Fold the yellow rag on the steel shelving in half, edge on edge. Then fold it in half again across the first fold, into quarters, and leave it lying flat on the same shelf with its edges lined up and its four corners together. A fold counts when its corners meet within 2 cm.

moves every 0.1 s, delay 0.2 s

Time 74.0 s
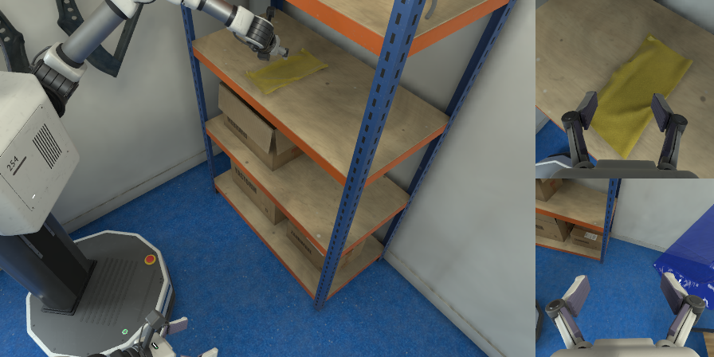C551 R468705310569552549569470434096e383614273 L507676528521572567595500470076e424603491

hold
hold
hold
hold
L495510505497495500500
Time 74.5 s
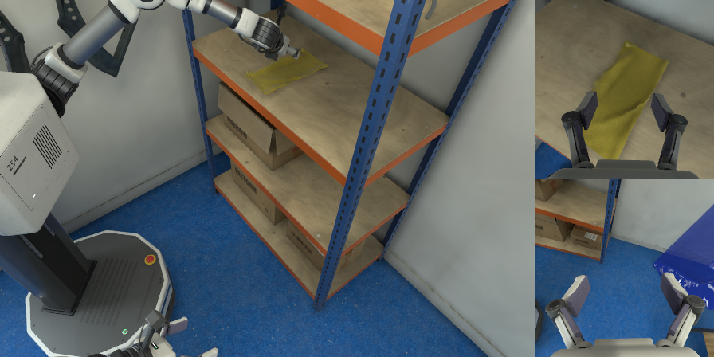C551 R468705310569552549569470435096e382614273 L514674527529568567591501459076e426604489

L491521509494490501500
L489529512492488502500
L489529511491488502500
L489528509491488502500
L490528508492488502500
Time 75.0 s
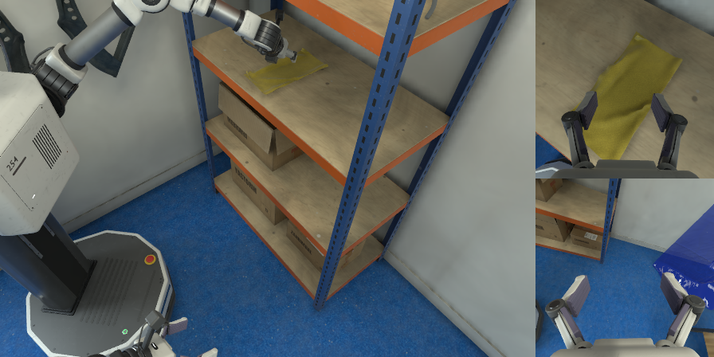C551 R468705310569552550569470434096e382614273 L512681529521573565595500469076e428608491

L493525505494489501500
L496521503495491501500
L497517501
L497514501499500500500
L497508502500508500500
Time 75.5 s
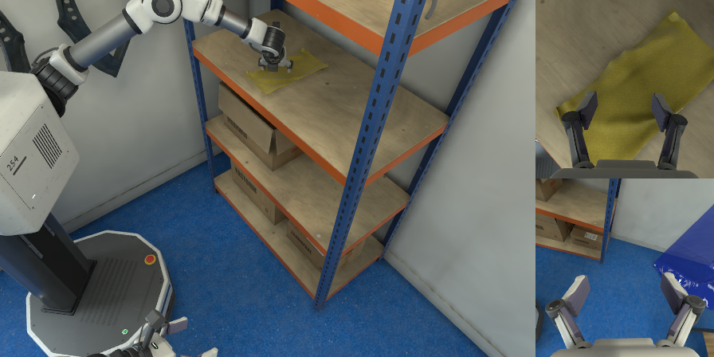C551 R468705310569552549569470435096e382614273 L509694533508581558599499488076e432617493

L496502504499515500500
L495501506499520500500
L495501507500521500500
L496502507500521500500
L496501506500521500500
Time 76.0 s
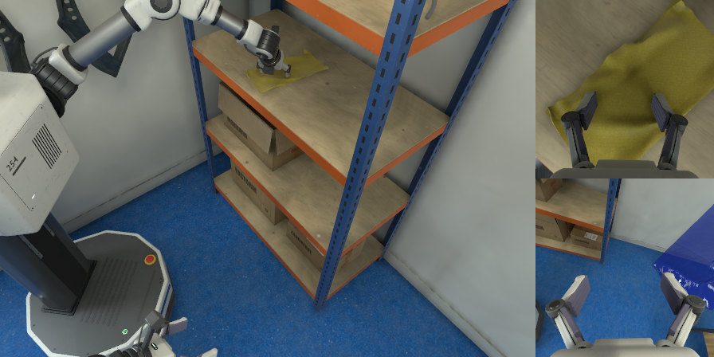C551 R468705310569552550569470435096e382614273 L507698534516582555596499473076e429615498

L495501506500521500500
L495501506500521500500
L495501506500521500500
L495501506500521500500
L495501506500521500500
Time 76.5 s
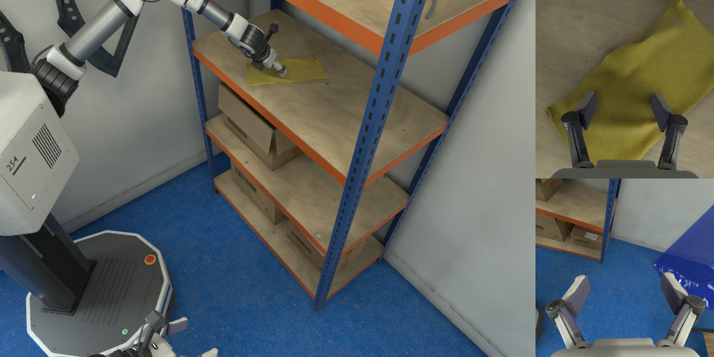C551 R468705310569552550569470435096e383614273 L506698537534582546581499441077e421610509

L495501505500521500500
L495501505500521501500
L495501505500522501500
L495501505500521500500
L495501505500521500500
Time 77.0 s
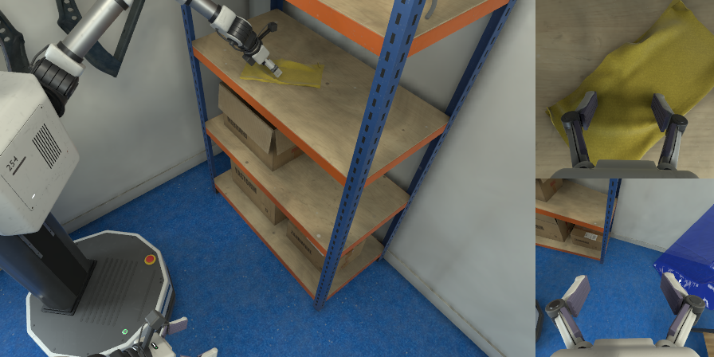C551 R468705310569552550569470435096e383614273 L504698539548582531555500417077e411610521

L495501505500521500500
L495501505500521500500
L494501505500521500500
L495501505500521500500
L495501505500521500500
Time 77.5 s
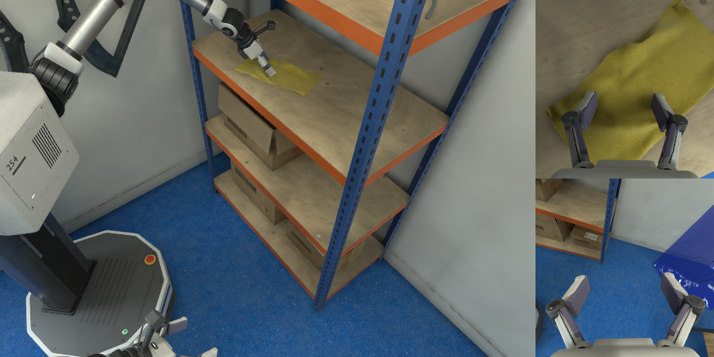C551 R468705310569552550569470435096e383614273 L502698541556582512522499403077e403615533

L495500505500520500500
L496493503500514500500
L497484501500505500490
L497479499501495498500
L496478496501488497482
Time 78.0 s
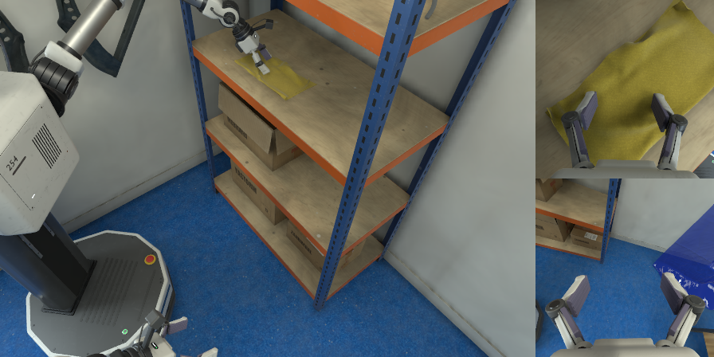C551 R468705310569552549569470435096e383614274 L500697544557582494491499400076e398619539

L496480494501484496500
L496481493501483495489
L495482493502483495500
L495482492502483496489
L495482492501483496500
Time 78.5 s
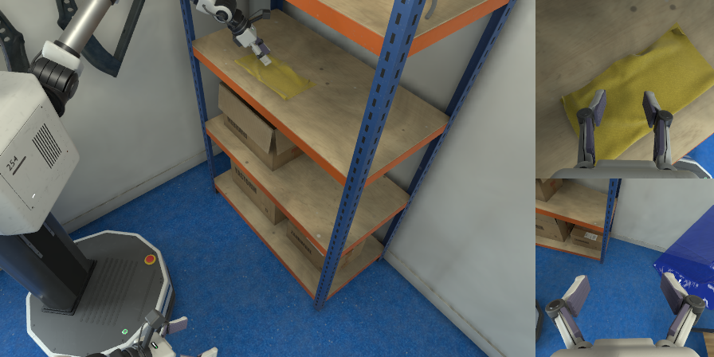C551 R468705310569552549569470435096e383614273 L499688542561579506509501400047e393614539

L494482491501483495488
L494483491501483495500
L494482490501482495500
L494483491501482495500
L494483491501483495500
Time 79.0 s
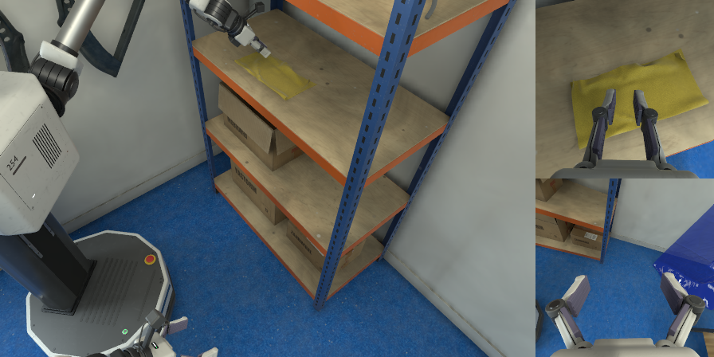C551 R468705310569552549569470435096e383614274 L497679538562574526538501407025e392606534

L494486492501486496500
L495489493501488497500
L496494496
hold
hold
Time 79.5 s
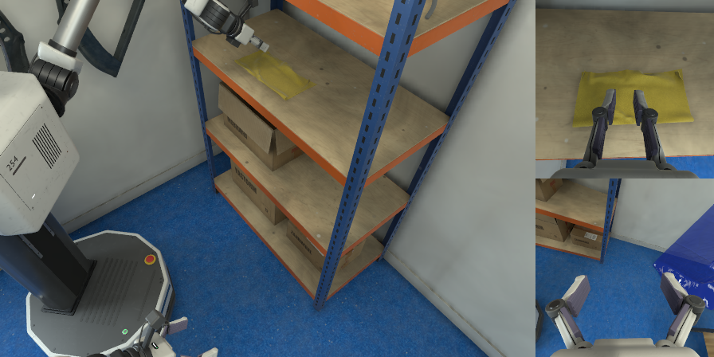C551 R468705310569552549569470435096e383614274 L495672534558568544561499421025e395598523

hold
L519508498498496501500
L539516494496492501497
L552523490496490501500
L552524489496490501500
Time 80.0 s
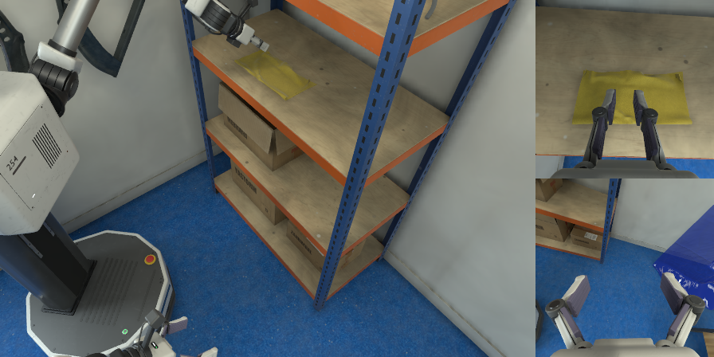C551 R468705311570552549569470435096e383614273 L497672534556569546564499423025e398597520

L550526491495490501500
L547527492495491500500
L537528493496493499500
L525526494497494499500
L512520497
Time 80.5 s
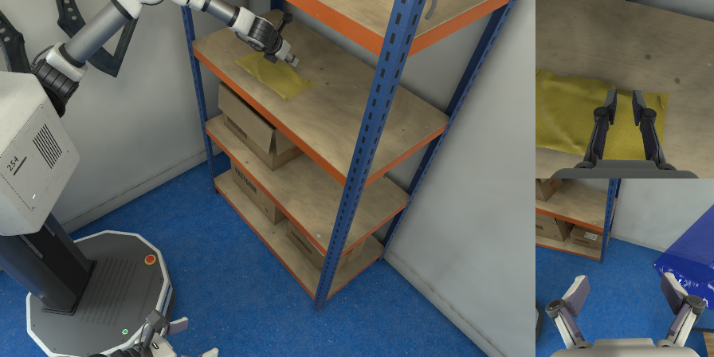C551 R468705310569552549569470434096e382614273 L522685530546574549577495436022e426610497

L504515500
L499510501
L498508500500500500510
L501505498
L503503497501500501517
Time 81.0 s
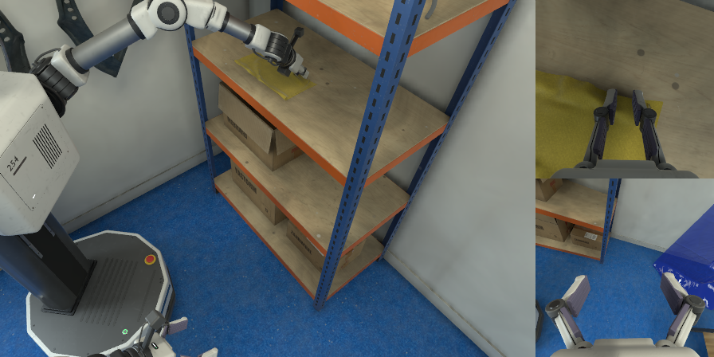C551 R468705310569552549569470434096e382614273 L530695528543575550580493440022e434621493

L505503497501500502500
L505503497501500503511
L505503497501500502500
L504503498502500502508
L504503498
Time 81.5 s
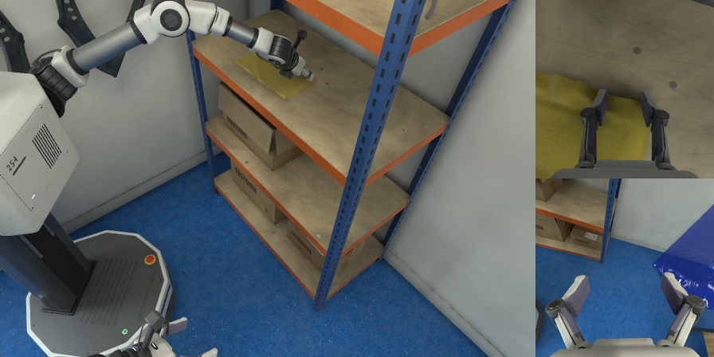C551 R468705310569552550569470434096e383614273 L532696527541576551580496440052e437624490

L503503498501500502506
L502503499
L502502499
L501500499
L501496500500500500495
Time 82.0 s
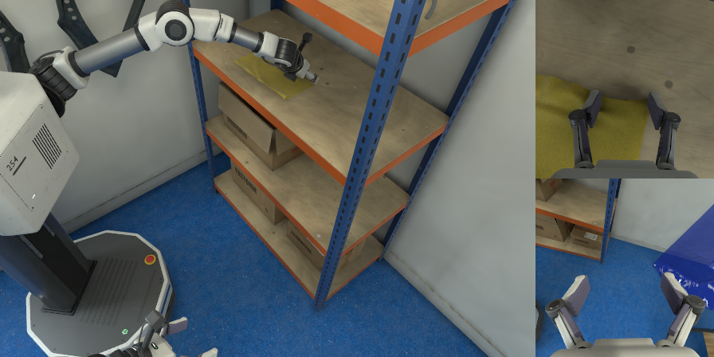C551 R468705310569552549569470435096e382614273 L534697525539575553580500440066e439629487

L499488501
L494478502500501499490
L484469504501504498490
L473466506502507497483
L465470508503509497500
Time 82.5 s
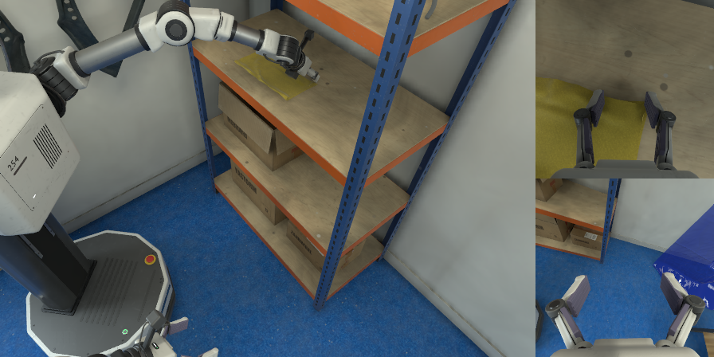C551 R468705310569552549569470435096e382614273 L535693525539575553580500440055e438626487

L461476508503510498488
L459481508503510498500
L458483508502509498500
L463486507502508498500
L471490506502506499500
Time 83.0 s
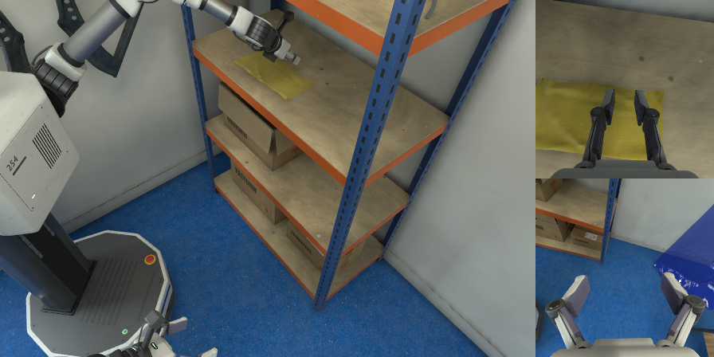C551 R468705310569552550569470435096e382614273 L519679528551571549570500428029e421604500

L483495504
hold
L498500500500500500500
L499500500
hold
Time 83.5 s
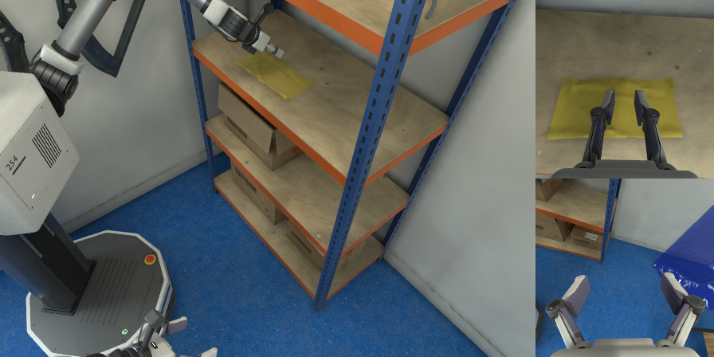C551 R468705310569552549569470435096e383614273 L507675530557568546563500422029e408598510

hold
L498505518499500503497
L497512536498500505495
L497518546498499506500
L496519546498499506500
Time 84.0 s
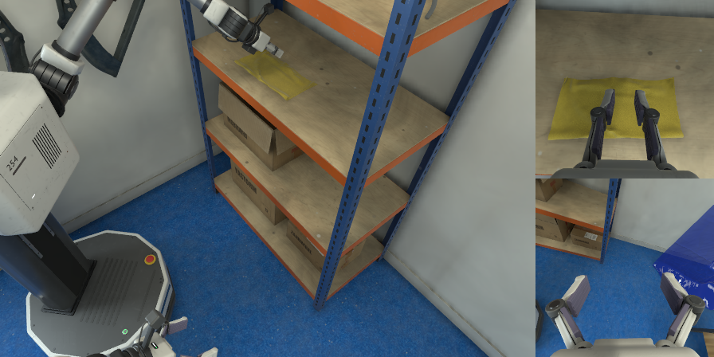C551 R468705310569552550569470435096e383614273 L507676532556569546563501422028e408599512

L496520543499500507500
L496522539499500507500
L497523531499499506500
L498521520499499504500
L498518510
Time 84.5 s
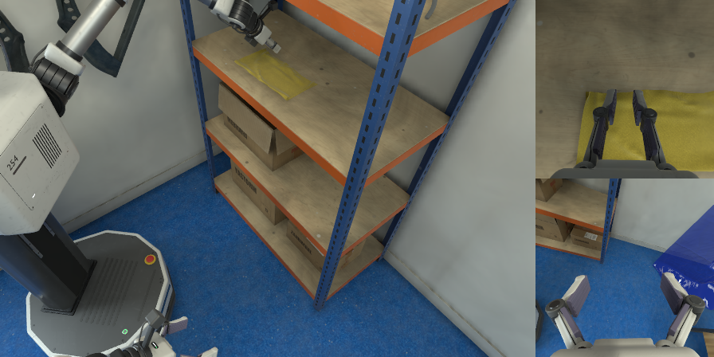C551 R468705310569552549569470435096e383614273 L506686554547577543563505422024e409610524

L498513503
L498509499
L498507499500500500508
L497505501
L496502504499500499515
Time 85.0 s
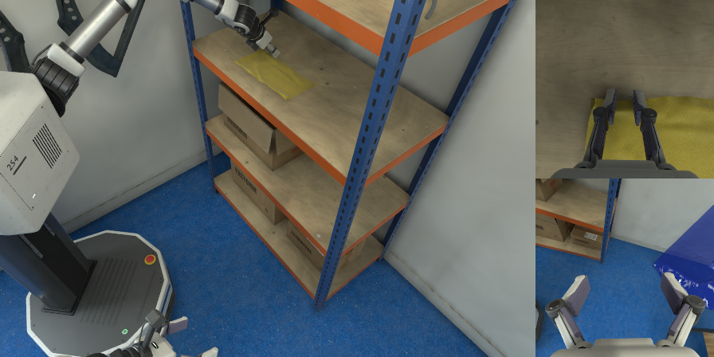C551 R468705310569552549569470435096e383614273 L505695560544579543563506423024e412616525

L495502505498500498500
L495503506498500498510
L495503506498500499500
L495502505498500499507
L496503505498500499500
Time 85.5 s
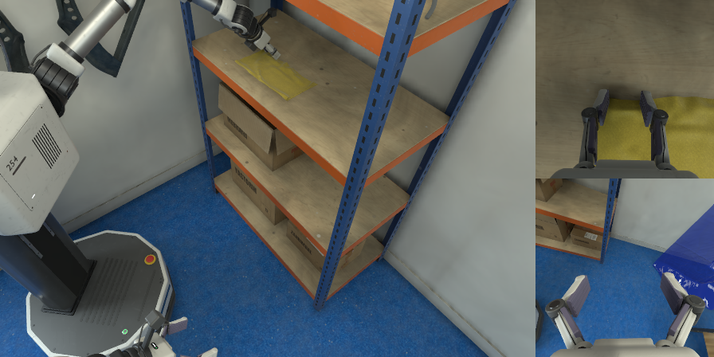C551 R468705310569552549569470435096e383614273 L504696562546579541563503423050e410617528

L496502504498500499505
L496502504
L497502503
L497499502
L497495502500500500495
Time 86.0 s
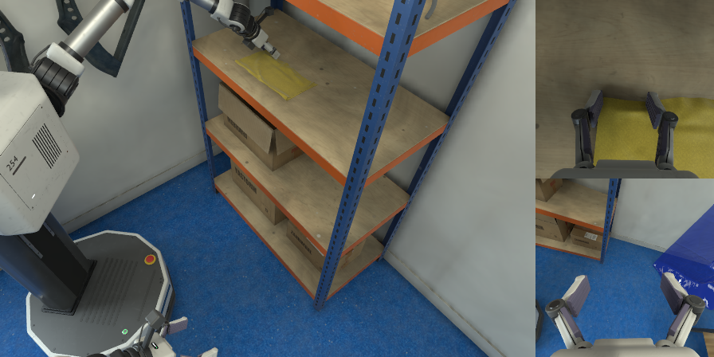C551 R468705310569552549569470435096e383614273 L503697564548579538563499422062e407618531

L498487500
L499478496501500500490
L493472489501499500484
L484473484500498500474
L477477480
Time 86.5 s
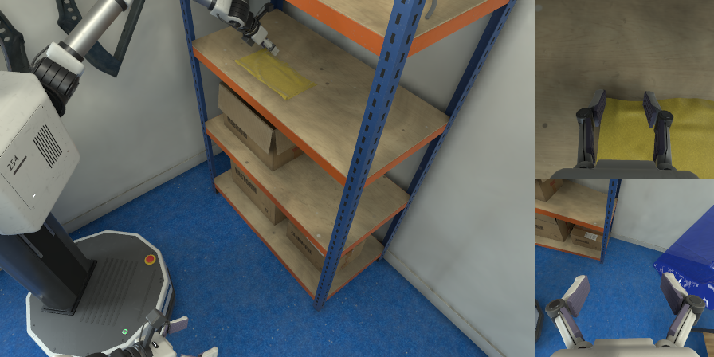C551 R468705311569552549569470435096e383614273 L502693564548579538563500422050e405616532

L474484478500498500500
L475491479
L480495483
L488497490
hold
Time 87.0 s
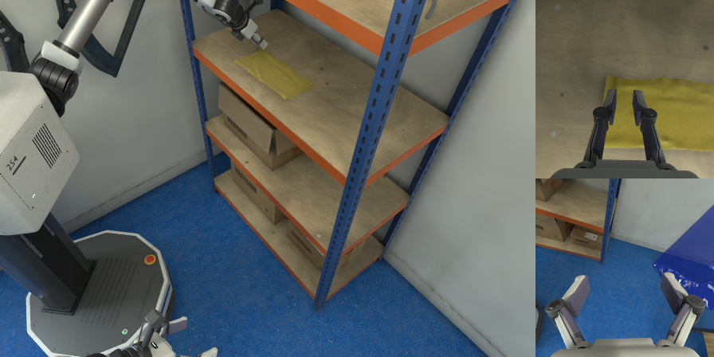C551 R468705310569552549569470435096e383614273 L493683555547579540565500424024e394610535

hold
hold
L494513509499501502500
L490526517498502503500
L491531517497502503500
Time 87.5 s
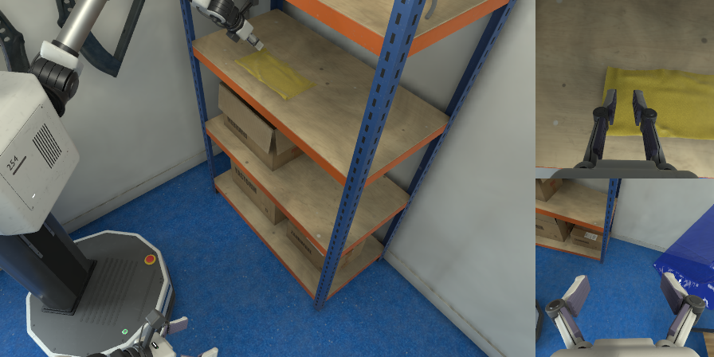C551 R468705310569552549569470435096e383614274 L490683552547579540565500424024e392609536

L494526510498502502500
L497520503
L498514499
L500508498
L500505497499500501490
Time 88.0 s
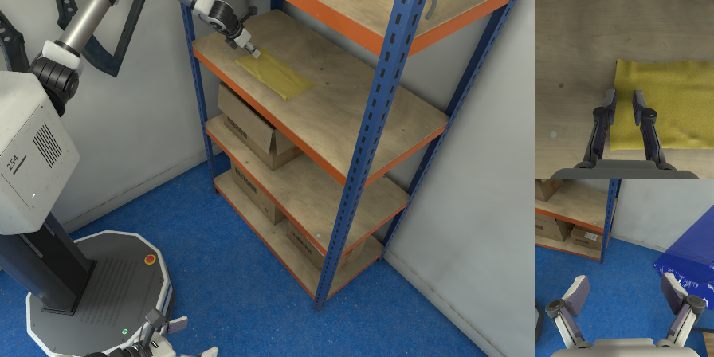C551 R468705311569552549569470435096e383614274 L488695558545582536563500422024e391618542

L502505496499500501490
L503504496499500500490
L503504496499500500495
L502504496499500500494
L502504496
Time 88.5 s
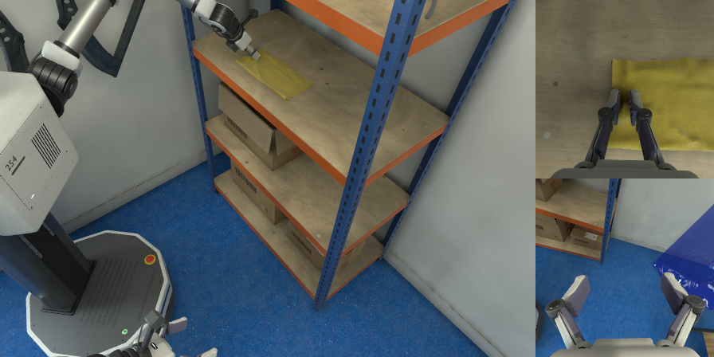C551 R468705310569552550569470435096e383614274 L488696557545582537563500422012e393617540

L501504497
L501503498
L502500497
L504487495500500500500
L505475493501500499500
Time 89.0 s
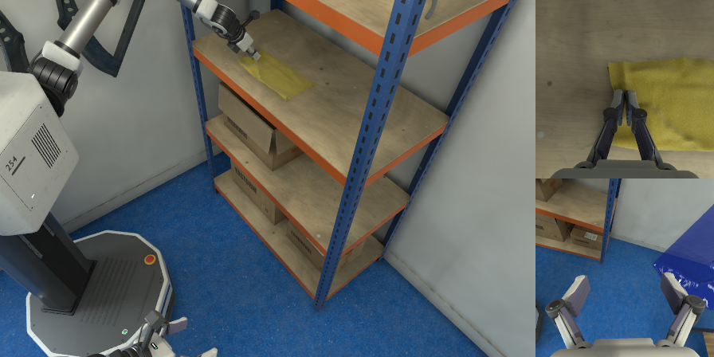C551 R468705310569552549569470434096e383614274 L489696555545582536563500422003e395616539

L502476494501500499495
L499487496
hold
hold
hold
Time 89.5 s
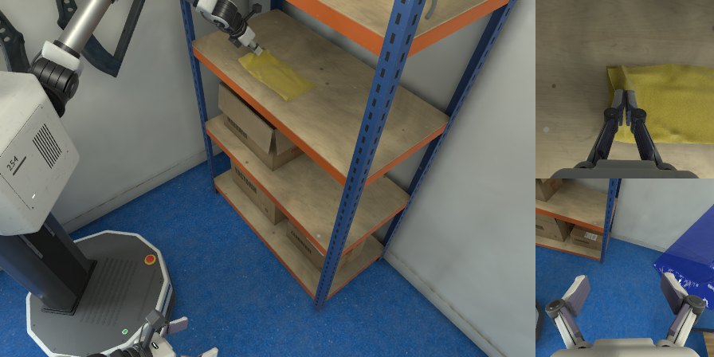C551 R468705310569552549569470435096e383614273 L491689553545581537563500423002e395612536

hold
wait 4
L499499499
hold
hold
hold
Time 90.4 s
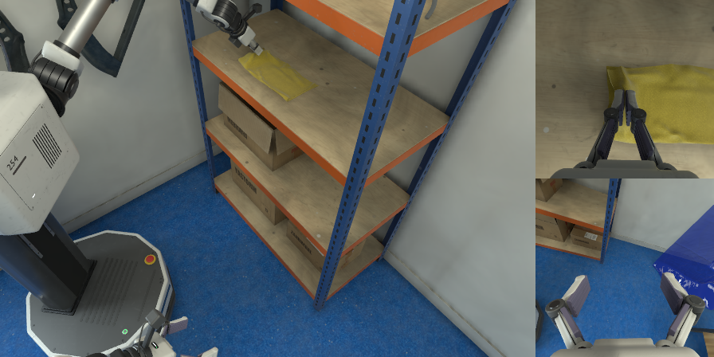C551 R468705310569552549569470435096e383614274 L492689553545581537563500422002e395612536

L496505502499501500500
L495511505
L494513506
L495511505
L496508503
L497506502500500500510
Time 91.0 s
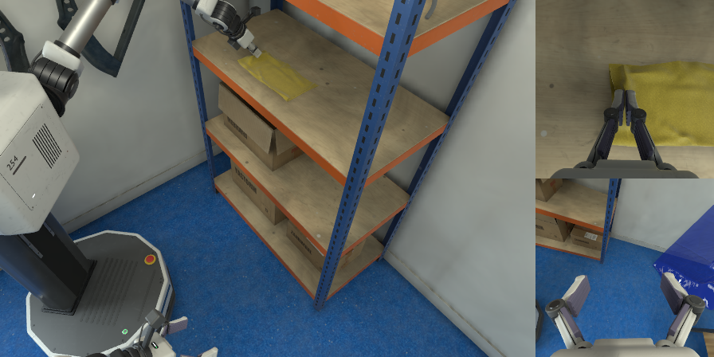C551 R468705310569552549569470435096e383614273 L490693555545582536562499422002e394614538

L496503502500500500508
L495501503500500500516
L494500505
L495500505500500500519
L495500504
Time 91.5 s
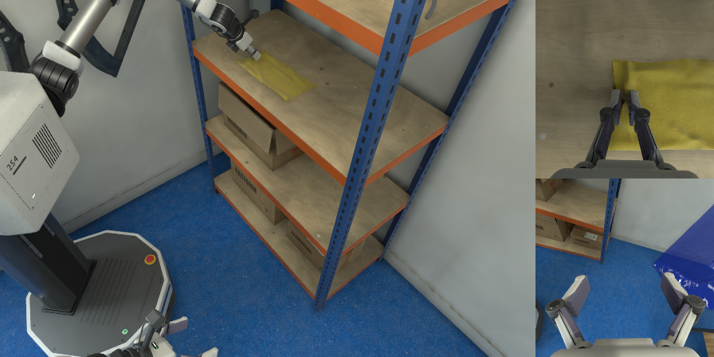C551 R468705310569552549569470435096e383614273 L489696556545582536562499422014e393617540

L496501504500500500507
L496501504
L496500504
L497497503
L498491502500500500494
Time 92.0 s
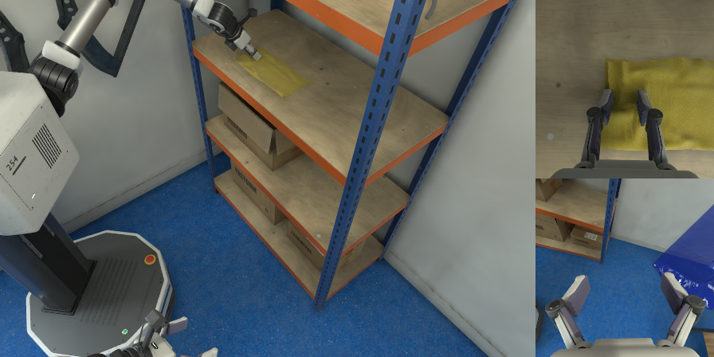C551 R468705310569552549569470435096e383614274 L487696558545582536562499422035e391619542

L501477497
L503466493
L503473493
L501487496
hold
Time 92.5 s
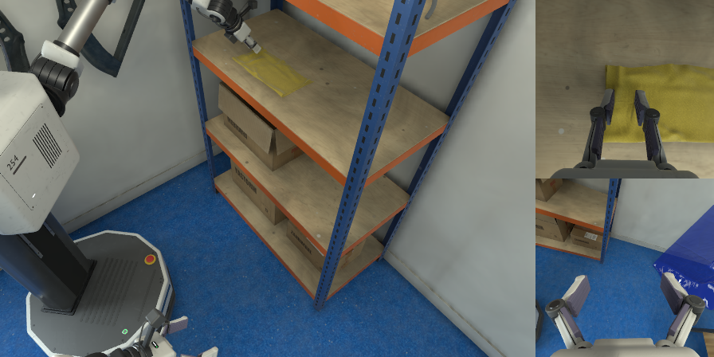C551 R468705311569552549569470435096e383614274 L488687558545582536562499422029e389616542

hold
hold
hold
hold
L495509504500499500497
L491518508
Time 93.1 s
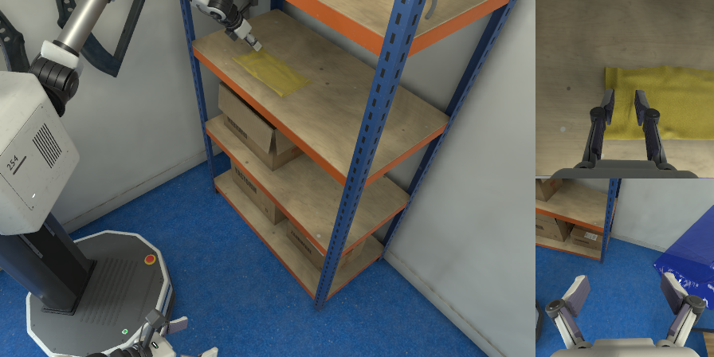C551 R468705310569552549569470435096e383614274 L488686557545582535562499422029e389614540

L492521508500499501500
L494518505
L497515501501499500500
L498513499
L500508498
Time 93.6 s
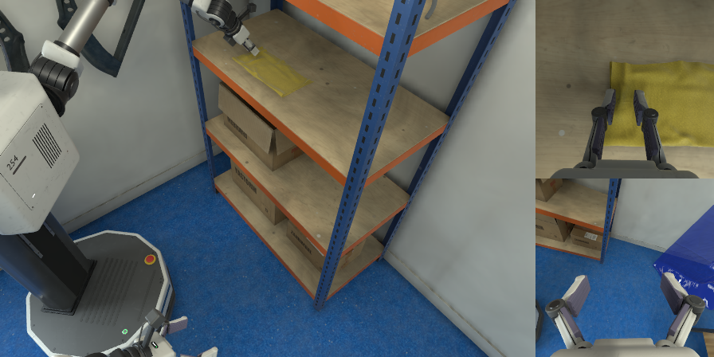C551 R468705311569552549569470435096e383614273 L486693560544582536563500422026e389619543

L501504496500500500490
L502504496
L503504496499500500490
L503504496499500500491
L503504495499500500492
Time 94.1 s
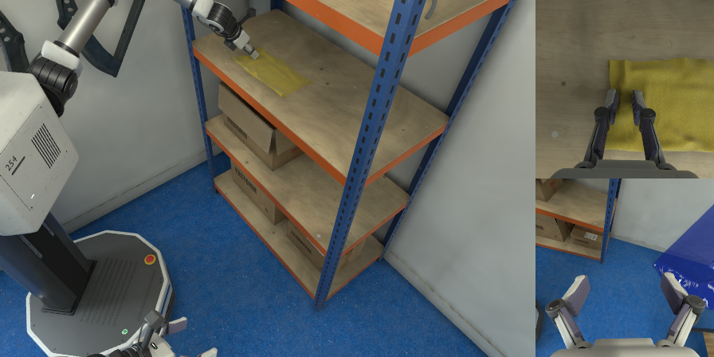C551 R468705310569552550569470435096e383614274 L486696559544581538564501423017e391619542

L502504496499500500495
L501504497
hold
hold
hold
